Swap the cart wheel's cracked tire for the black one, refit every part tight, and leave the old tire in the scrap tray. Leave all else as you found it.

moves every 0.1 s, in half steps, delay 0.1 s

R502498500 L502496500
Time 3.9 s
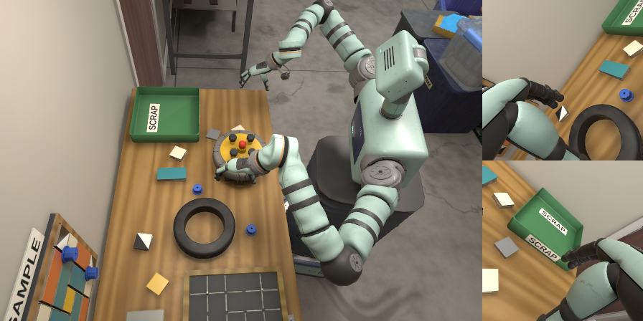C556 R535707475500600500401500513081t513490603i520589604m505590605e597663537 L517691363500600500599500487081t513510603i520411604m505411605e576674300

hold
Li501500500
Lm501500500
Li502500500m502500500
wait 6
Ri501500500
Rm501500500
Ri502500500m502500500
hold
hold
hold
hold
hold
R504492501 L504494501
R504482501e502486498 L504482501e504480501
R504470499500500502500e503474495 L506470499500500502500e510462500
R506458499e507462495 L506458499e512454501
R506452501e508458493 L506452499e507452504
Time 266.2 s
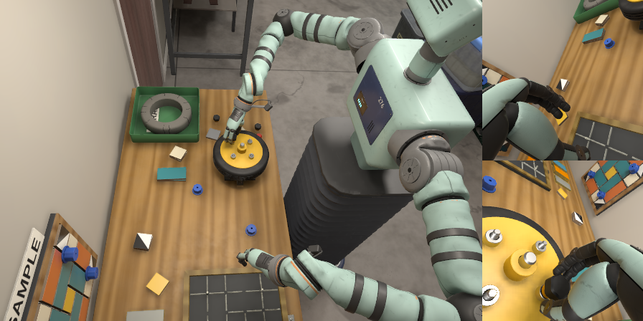C556 R517723426500600501446501416031t512518604i520562605m506561605e558659510 L531698304500600500586499449047t513491605i520431606m506431605e618643268

R498494502498402500500t501499500
R500494500498394500500
R502496498498390500500
R502496498500390500500
R502496498500392500500
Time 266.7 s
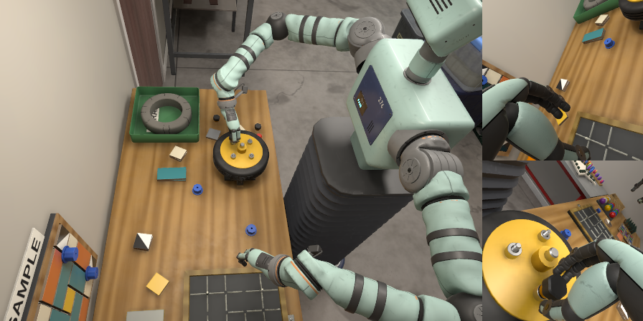C556 R516722426499600500539500408032t513517604i520562605m506561605e550659499 L531698304500600500586499449047t513491605i520431606m506431605e618643268

R504496499500390498500
R504498501502390500500
R502498500502390502500m500499500
R504498501503390503500t500505500i500495500m500495500
R503496503503392503500m500495500
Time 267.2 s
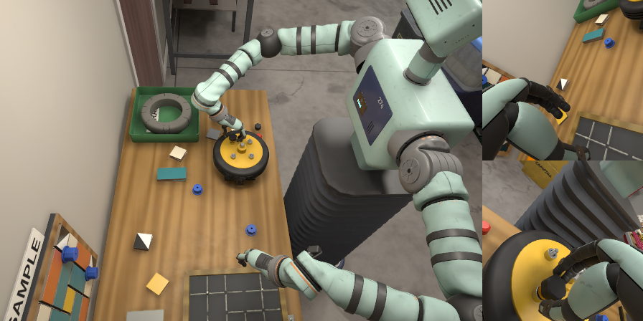C556 R516722425500600498599499488032t513517604i520562605m506561605e542660475 L531699304501600500586499449047t513491605i520431606m506431605e618643268

R501496504502420500500i500495500m500494500
R501498504502466500500t499499500i500499500m500494500
Rt500502499i499498499m500498499
Rt500508498i499495499m500497498
Rt501514497i499493499m499496498
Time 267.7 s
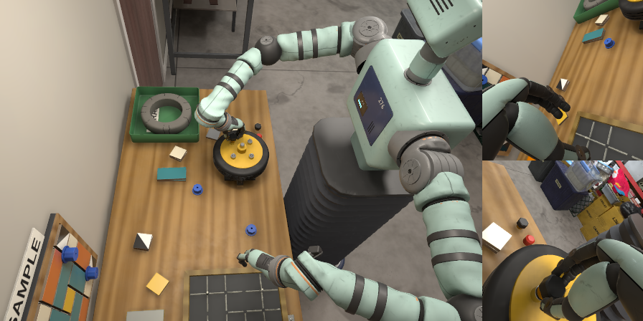C556 R517722425501600499590500543024t513520604i520558605m506555606e540659466 L531698304500600500586499449047t513491605i520431606m506431605e618643268

Ri499493499m499495498
Rt501513497i499493498m500494498
R502496502502530502500i499492498
R502498502502574502500
R501498504500600500500t502512497e507502553
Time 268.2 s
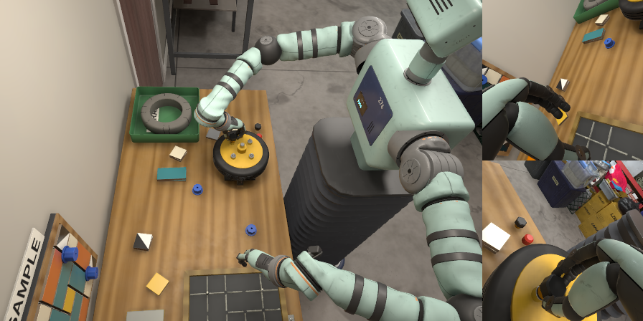C556 R516722425500600500594500534021t512522604i520557605m505556605e540659467 L531699303500600500586499449047t513491605i520431606m506431605e618643268

R501498504498608500500
R501498504498610500500
R501498504500610500500
R501498504500610500500e536502592
R503498505500610502500
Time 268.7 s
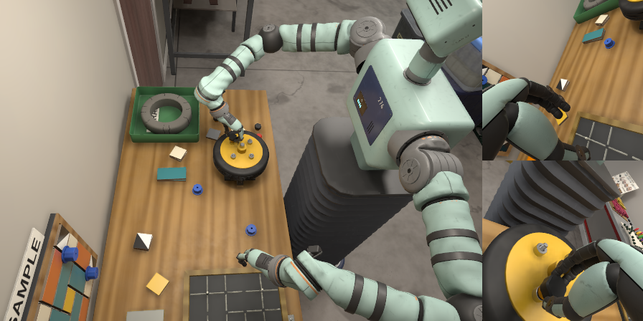C556 R516722425500600501579501439021t512522604i520557605m506556605e545661487 L531698304501600500586499449047t513491605i520431606m506431605e618643268

R503498505500610502500
R501498504498610502500
R503498505498606502500
R503498505498598500500
R505500503498592500500e520506523
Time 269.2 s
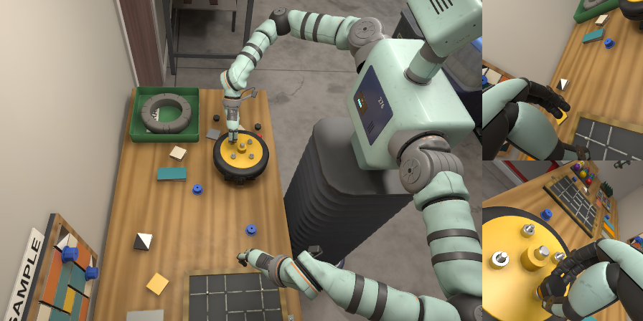C556 R516722426500600502488502401021t512522604i520557606m506556605e555656507 L531698304500600500586499449047t513491605i520431606m506431605e618643268

R506500501500596500500
R506498501500604502500t504512497e519564496
R504498501499608504500
R504498501499610504500
R504498501500610502500
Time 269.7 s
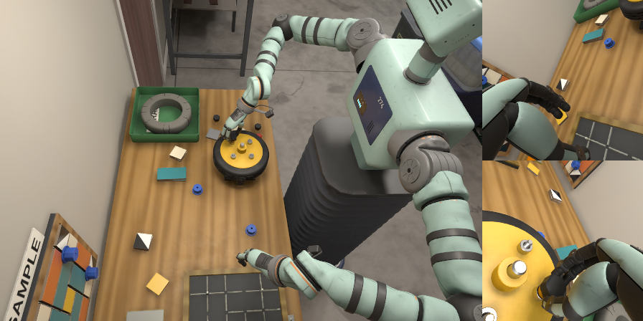C556 R516722426501600501412502452021t513522604i520557606m505555605e559666507 L531698304501600500586499449047t513491605i520431606m506431605e618643268

R504498499500610502500
R502498498502610502500
R502498498502596502500t501509498i499494499m500496499e490546414
R502496498502554502500t500503500i500499500m500499500
Rt501500500i500501500m500501500
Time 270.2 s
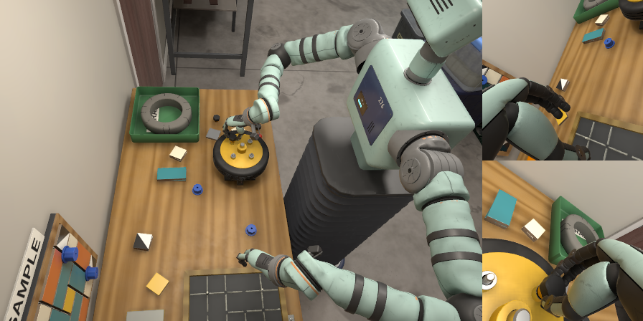C556 R517722426501600500413501549021t514522604i520557606m506555605e556682487 L531698304500600500586499449047t513491605i520431606m506431605e618643268

R502498500500504500500t501499500i500502500m500501500
R502498500500492500500t501498500i500502500m500502500
R502498500500450500500t501498500i500503500m500502500
R502498502500410500500t501497500i500504500m500504500
R501496504500394500500
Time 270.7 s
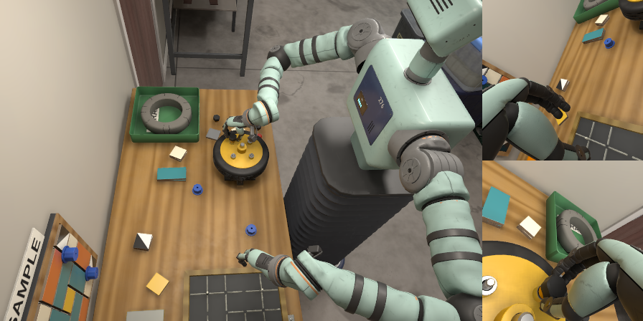C556 R517722425501600500409501541027t513519605i521560606m505558606e556681489 L531699304501600500586499449047t513491605i520431606m506431605e618643268

R501496504498390500500e513436583
R502496502498390500500t499499500i500500499
R502496502498390500500
R502498500498392498500
R502496500498394498500e479424510
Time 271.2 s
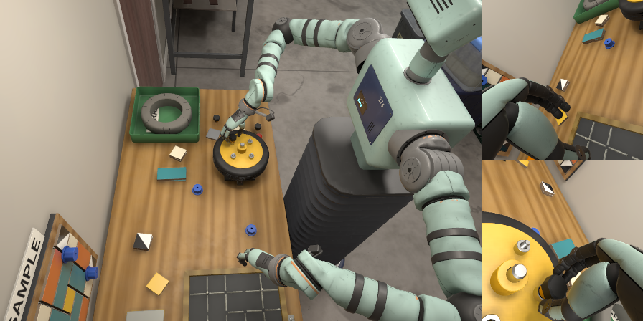C556 R517722426500600502418501443032t514517605i520562605m506561606e559665508 L531698304500600500586499449047t513491605i520431606m506431605e618643268

R500494502496402499500
R495494503496410499500
R498496502498406500500
R502496500498396498500
R502496498498390498500
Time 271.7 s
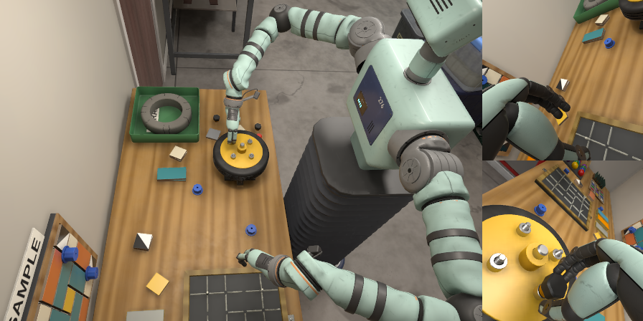C556 R516722426500600501498501400032t513517605i521562605m506561606e554655506 L531699304501600500586499449047t513491605i520431606m506431605e618643268

R502496498498390500500
R502496498500390500500
R502496498502390500500e461494404
R504496499502390500500
R504496501502390500500t499501500m500499500
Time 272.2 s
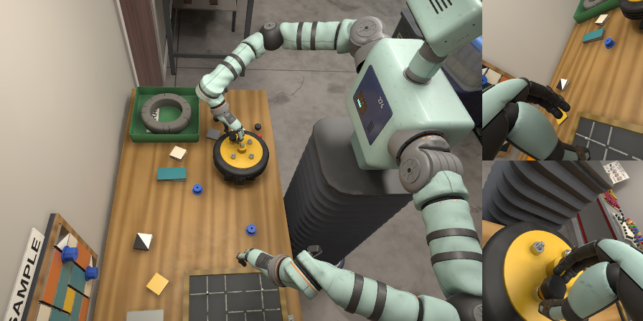C556 R516722425500600499586499448032t513517605i521562605m506561606e544659484 L531699304501600500586499449047t513491605i520431606m506431605e618643268

R503498503502390502500t499506500i499496501m500494500
R503498505502392502500
R501496504502420500500t500505500i500495500m500494499
R502498502504466501500t500500499i500494500m500494500
Rt500501500i500498500m500499500
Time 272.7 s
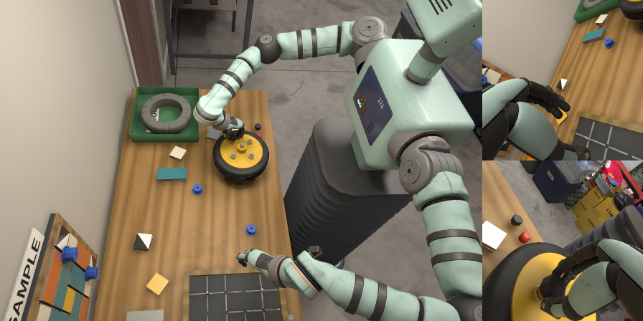C556 R516722425501600499592499540024t513521605i520559606m505556606e540658466 L531699303501600500586499449047t513491605i520431606m506431605e618643268

R501498504502498502500t500507499i499497499m500497499
R499498504500528502500t501513497i499495498m500495497
R499498504500574502500t501516496i499493498m500493497
R499498504500600500500t502514496e507500553
R501498504500608500500
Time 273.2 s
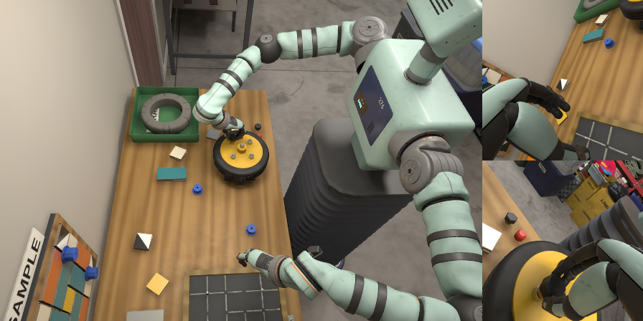C556 R516722425500600500598500518021t512522604i520557605m506555606e540658469 L531699303500600500586499449047t513491605i520431606m506431605e618643268

R501498504500610500500
R503498505500612500500
R503498505500612500500e535502593
R503498505498610502500
R503498505500610502500
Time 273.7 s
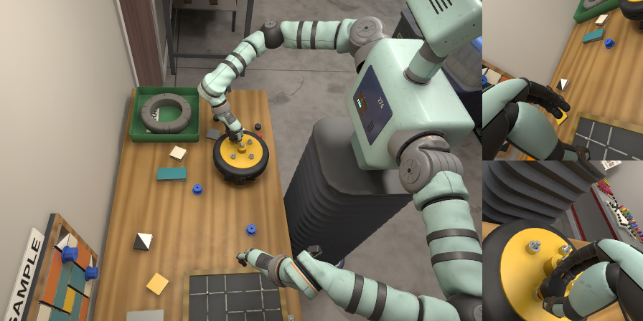C556 R516722425500600501565501424021t511522604i520557605m506555605e547659491 L531698304501600500586499449047t513491605i520431606m506431605e618643268

R503498505500610500500t504513496
R503498505498604500500e522460550
R503498505498596502500
R507498504498590500500e519504525
R508500500498592500500e535568520
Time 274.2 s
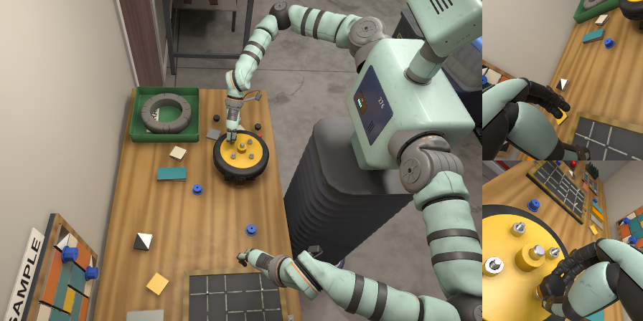C556 R516722426500600502472502404021t513523604i520557605m506555605e554651507 L531699304501600500586499449047t513491605i520431606m506431605e618643268

R506498501500602502500e530586502
R506496501500608502500
R506498499499610504500
R504498499499612504500
R504496499500612502500
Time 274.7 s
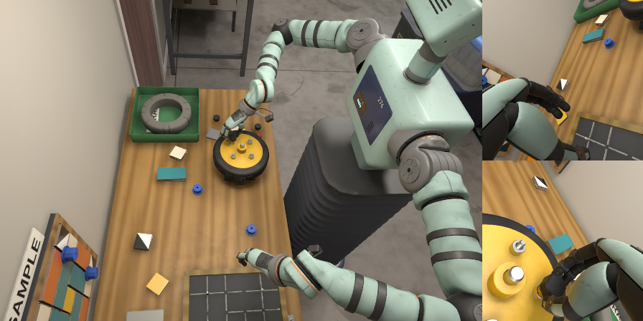C556 R516722426501600501405501468021t513523604i520557605m506555605e559669505 L531698304501600500586499449047t513491605i520431606m506431605e618643268

R502496498502610500500
R502496498502602502500t502510498i499494499m499495498e489548410
R502496498501562504500t501504499i500498499m500498499
Rt500500499i500501500m500501500
R502496500500502500500t501499500i500502500m501501500
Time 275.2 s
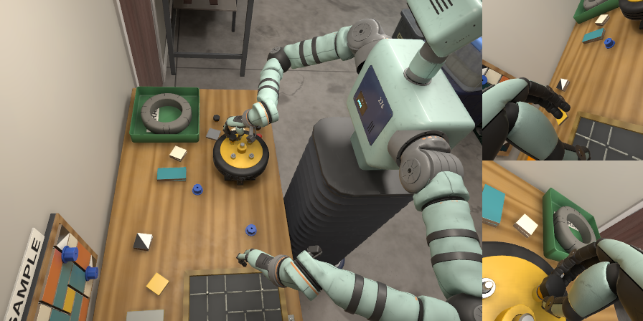C556 R517722426500600500416500554022t512522604i520557605m505555605e556683485 L531699304500600500586499449047t513491605i520431606m506431605e618643268

Rt501499500i500502500m500502500
Rt501498500i500503500m500502500
Rt501497500i500503500m500504500
R502498500500492500500m500503500
R502498502500454500500t500499500m500503500
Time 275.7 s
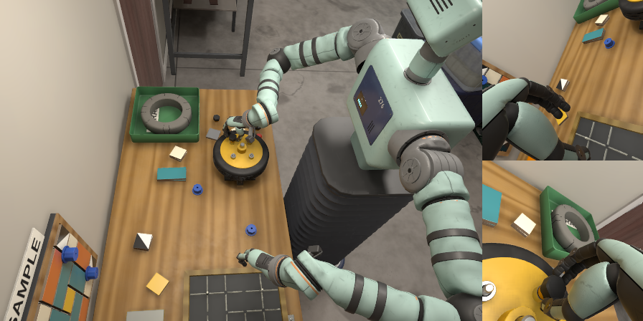C556 R517722425501600500417500555028t513519604i520561605m506559606e556683485 L531698304501600500586499449047t513491605i520431606m506431605e618643268

R501498504500414500500
R503498507498394500500
R503496505498390500500t500499501e512434585
R502496502498388500500
R502496500498390500500
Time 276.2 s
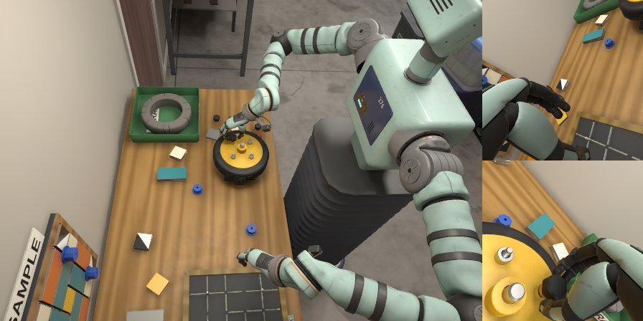C556 R517723426501600501402501483032t513518604i520562605m506562606e558672502 L531698304500600500586499449047t513491605i520431606m506431605e618643268

R500496500498394500500
R500496502497398497500
R500496502497402497500
R497494503498406500500
R498494502498402500500
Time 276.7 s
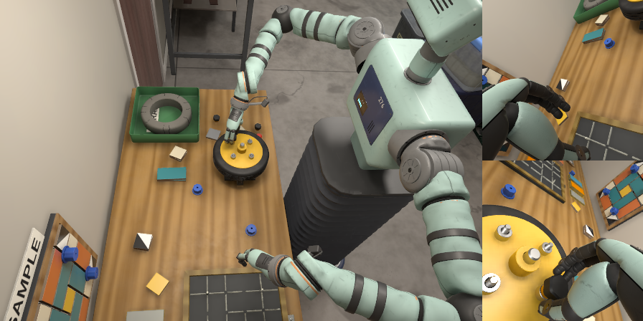C556 R517723426501600502461502408033t513517605i520562605m506562606e556656509 L531698304500600500586499449047t513491605i520431606m506431605e618643268

R500494498498394500500
R502496498496392499500
R502496498498390500500
R502496498500390500500
R502496498502390500500
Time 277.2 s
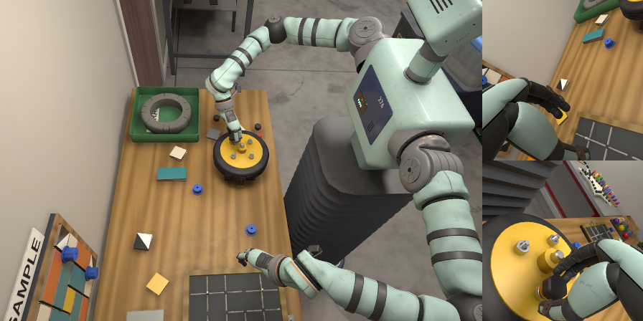C556 R516722426499600500556500417033t513517605i520562605m506562606e548660495 L531698304501600500586499449047t513491605i520431606m506431605e618643268

R504496501502390500500
R504496501502392500500
R502498500502392500500t500506500i500494500m500494500
R502498502502392502500
R503498505503418503500t499506500i500494500m500494500
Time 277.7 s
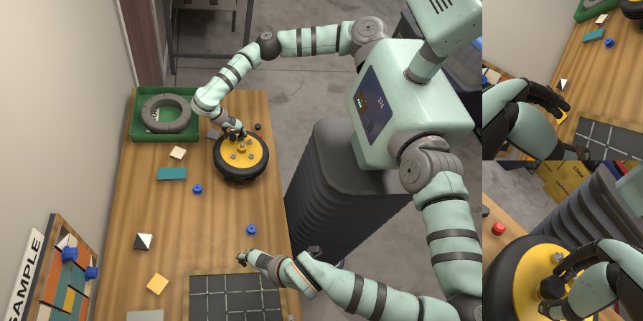C556 R516722425501600498600499507030t513518605i520561606m506561606e541659471 L531699304501600500586499449047t513491605i520431606m506431605e618643268

R501498504503462503500t499506500i500499500m500494500
Rt500504499i499497499m500498499
R501498504t500509497i499494498m500496498
R501498504500524500500t501514496i499492498m500494497
R501498504500568500500t501514496i499492498
